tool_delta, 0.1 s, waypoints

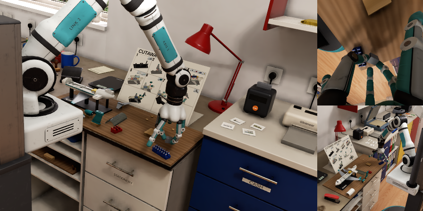R 117 593 1106, 0 100 0, 93 0 -36, 28, tips 0 -17 146, 111 -36 131, 14 19 150, -15 21 147, -112 -37 129. Base. Camera 661, 5 39 92, 99 -13 0

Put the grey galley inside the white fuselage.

R500501493500500500485t500503499i502499498m498496498r500501500l500500500 B500500500
